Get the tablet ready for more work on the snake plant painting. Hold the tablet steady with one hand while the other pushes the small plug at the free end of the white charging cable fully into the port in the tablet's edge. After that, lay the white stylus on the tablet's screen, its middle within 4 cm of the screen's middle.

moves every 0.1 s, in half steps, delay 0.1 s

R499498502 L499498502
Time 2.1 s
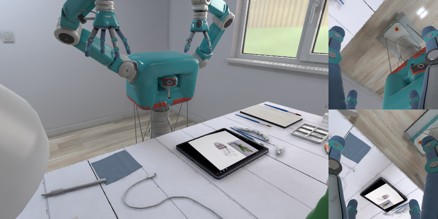C521 R455514420500600500582500557126t500427623i572500623m500572623r428500623e404494459 L540514482500600500418500443126t500573623i573500623m500427623r427500623e581477540

Ri502500499r498500499
Ri509500496r491500496
Ri512500494r488500494
Ri519500488r481500488
Ri515500490r485500490
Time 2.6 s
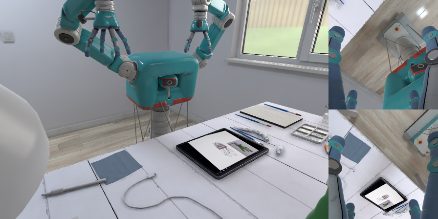C521 R455514420499600500582500557126t500427623i582500619m500572623r418500619e404494459 L540514482500600500418500443126t500573623i573500623m500427623r427500623e581477540

Ri511500492r489500492
Ri506500495r494500495
hold
Rt500501500m500499500 Lt500499500i499500500m500501500r501500500
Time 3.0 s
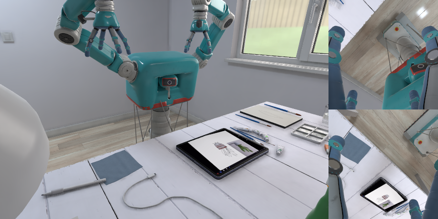C521 R455514420499600500582500557126t500427623i595500609m500572623r405500609e404494459 L540514482500600500418500443126t500573623i573500623m500427623r427500623e581477540

R503504495500494500500t500509500m500491500 L502504496497502501500t500491500i491500500m500509500r509500500
R510516485500484500500t500512500m500488500e506508488 L509514491494506504500t500488500i488500500m500512500r512500500
R519530472500474500500t500511500m500489500e512514477 L517528484493512505500t500489500i489500500m500511500r511500500
R526540462500468500500t500508499m500490499e516518472 L522538475490516506500t500492500i489500500m500511500r511500500
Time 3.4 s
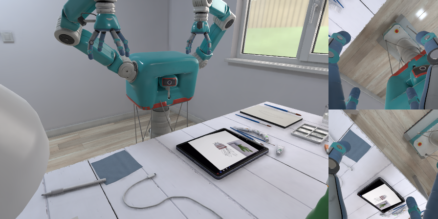C521 R456516418499600501577500564112t500437624i596500608m500562624r404500609e405495458 L542517481498600497416497445112t500563623i563500624m500437624r437500624e583478540

R529546456498464499500t500506500m500490500e520518470 L523544472487516507500t500494500i489500500m500511500r511500500
R533552452498462499500t500505500m500489500 L527548469487516509500t500495500i489500500m500511500r511500500
R534556450498462499500t500506500m500488500 L530552468487516509500t500495500i489500500m500511500r511500500
R535558448500464500500t500507500m500489500 L530554468487516507500t500494500i489500500m500511500r511500500
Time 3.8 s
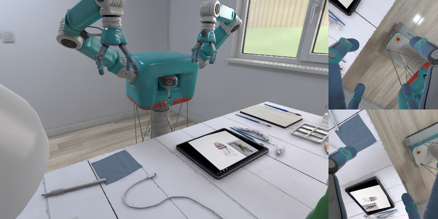C521 R463528408500600500557500582092t500445623i596500608m500550623r404500608e409498451 L547527474492599489411488457092t500555624i550500623m500450623r450500623e592483538

R535558448500464500500t500508500m500489500 L528552467487518507500t500492500i489500500m500511500r511500500
R535556448498462499500t500508500m500488500 L528552467487518509500t500491500i488500500m500512500r512500500
R535556448498462499500t500507500m500488500 L530554468487516509500t500491500i488500500m500512500r512500500
R535556448498462499500t500507500m500487500 L530554468487516507500t500491500i487500500m500513500r513500500
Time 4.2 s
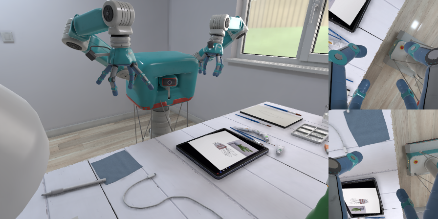C521 R472543394500600501528499596066t500456623i596500608m500535624r404500608e420500443 L554541465483597481407478472066t500544624i535500624m500465624r465500624e603493536

R535556448498462499500t500511500m500487500 L531552466487516507500t500488500i487500500m500513500r513500500e530540490
R534558450497462501500t500512500m500494500 L529552465487516507500t500487500i488500500m500512500r512500500e529542492
R534558450497464501500t500512500m500494500 L528552467487516507500t500487499i493500499m500507499r507500499e528546489
R534556450498464499500t500513500 L530552468487516509500t500487499i495500499m500505499r505500499e529552488
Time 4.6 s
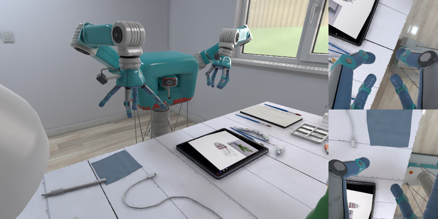C521 R480556383499600500499500600042t500469623i596500608m500525624r404500608e432505437 L561553456475593475405470486038t500529623i522500624m500478624r478500624e610503534

R534556450500462500500t500503499m500492498 L530552468487516509500t500493497i488500495m500512495r512500495e527552491
R535556448500462500500t500511495i496500503m500481491r504500503 L531554466487516507500t500497500i499500500m500501500r501500500
R534558450500462500500t500503499i500500501m500496498r500500501 L529554465487516507500t500496499i494500498m500506498r506500498
R533562454498462499500t500510497i498500502m500490496r502500502 L529552465487516507500t500488496i486500493m500514493r514500493
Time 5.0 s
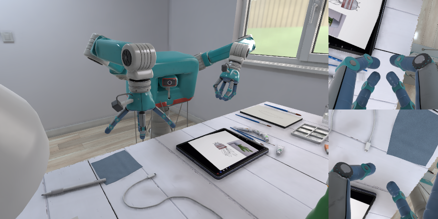C521 R488569371500600501471499596018t500480621i594500610m500512619r406500610e447515430 L567566448465589470407464501024t500521622i516500622m500484622r484500622e615515531

R526562462498462499500t500498502i502500498m500510504r498500498 L527550469487516507500t500500501i500500501m500500501r500500501
R518558469498464499500t500500501i501500500m500501501r499500500 L523544472487516509500t500503502i508500503m500492503r492500503
R510552480500468500500t500496503i502500499m500509504r498500498 L521538477487516507500t500505503
R505546491500472500500m500506502r499500499 L516530481487516507500
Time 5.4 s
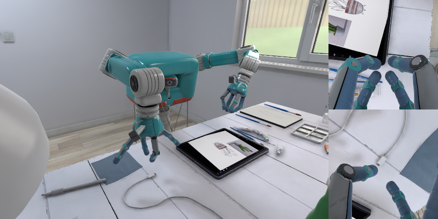C521 R493583364500600500446500584023t500480622i596500609m500516621r404500609e458527428 L573576442456583467410459516024t500520623i517500622m500483622r483500622e618528529

R501536498498482499500t500499501 L512522486487516507500
R500524500 L510516489490512506500
R499514502i501500499 L507508495494506504500
R500504500500500500500i502500498
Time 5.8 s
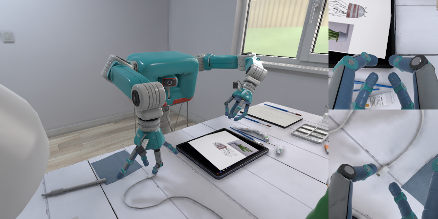C521 R494590363500600500440500580029t500479623i595500610m500521623r404500609e458530427 L575580439449579465414456527027t500520623i520500623m500480623r480500623e618535528

hold
hold
hold
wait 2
R496494503 L496494503
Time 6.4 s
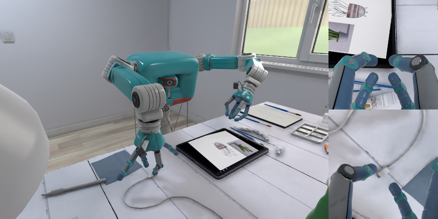C521 R494590363500600500440500580029t500479623i595500610m500521623r404500608e459531427 L575580439449579465414457527027t500520623i520500623m500480623r480500623e618535529

R496492503
L499494502500502500500
hold
R499498502
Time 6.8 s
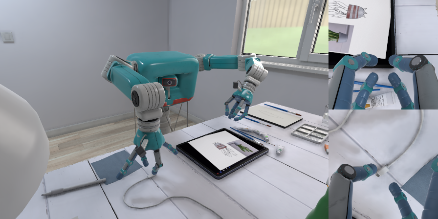C521 R493589363500600500440500580029t500479623i595500610m500521623r404500608e458530427 L575580439449579466414457528027t500520623i520500623m500480623r480500623e618535529

hold
R498500504
R499504506500502500500
R496508507
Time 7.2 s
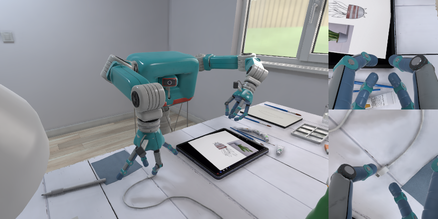C521 R493590364500600500440500580029t500479623i595500610m500521623r404500608e457530427 L575580439449579466414456528027t500520623i520500623m500480623r480500623e618535528

R496508507500502500500
R497506505
R497506505500502500500
R497506505
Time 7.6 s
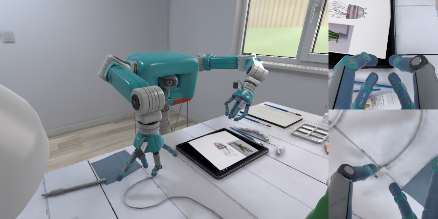C521 R493592365500600500441500581029t500479623i595500610m500521623r404500608e455530427 L575580439449579466414456528027t500520623i520500623m500480623r480500623e618535528

R498506504
R499506502
R501508503
R501508503
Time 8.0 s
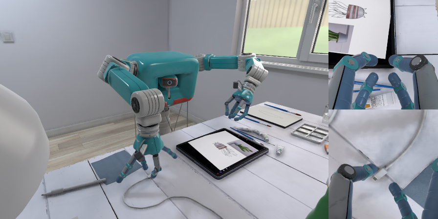C521 R493594365500600500442500581029t500479623i595500610m500521623r404500608e454531427 L575580439449579466414456528027t500520623i520500623m500480623r480500623e618535528

R499508502
R499508502
R499508502
R500506500
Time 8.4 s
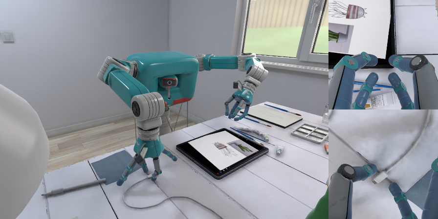C521 R493597365500600500441500581029t500479623i595500610m500521623r404500608e454532426 L575580439449579466414456528027t500520623i520500623m500480623r480500623e618535528

R500504500
R499496502
hold
hold
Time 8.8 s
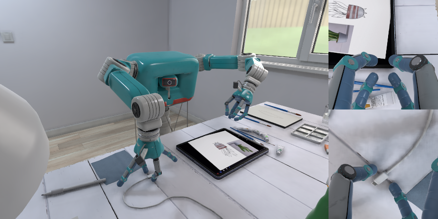C521 R493597365500600500441500581029t500479623i595500610m500522623r404500608e455532426 L575580439449579466414456528027t500520623i520500623m500480623r480500623e618535528

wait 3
R496496498
R496494495
R497496496
R498498499499500502500
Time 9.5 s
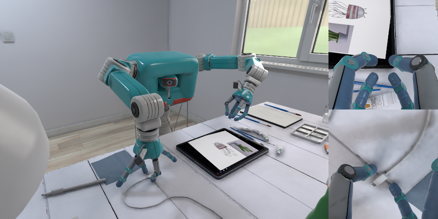C521 R492597364500600500441500581029t500479623i595500610m500522623r404500608e455533426 L575580439449579466414456528027t500520623i520500623m500480623r480500623e618535528

hold
hold
hold
Rt500505500i501500499m500495500
hold
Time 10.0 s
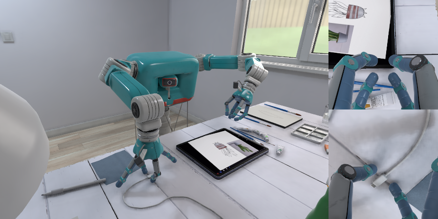C521 R492597364499600500441500581028t500480623i595500610m500521623r404500608e456533426 L575580439449579466414456528027t500520623i520500623m500480623r480500623e618535528

Rt500505500m500495500
Rt500505500i502500498m500495500
Rt500505500m500495500
Rt500505500m500495500
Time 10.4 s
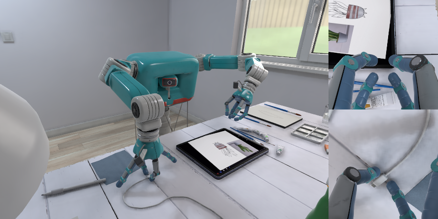C521 R492597364499600500441500581016t500486623i594500610m500516623r404500608e456533426 L575580439449579466414456528027t500520623i520500623m500480623r480500623e618535528

Rt500505500m500495500
Rt500505500m500495500
R499500502t500502498i502500498m500496498
R499504502t500502498i501500499r502500502
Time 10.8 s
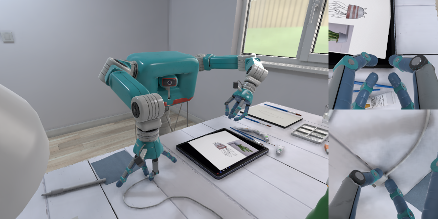C521 R492597364499600500441500581009t500490624i594500611m500512624r404500608e456533426 L575580439449579466414456528027t500520623i520500623m500480623r480500623e618535528

R499506502i499500500r503500503
R500506500r503500503
Rr504500503
R499508502
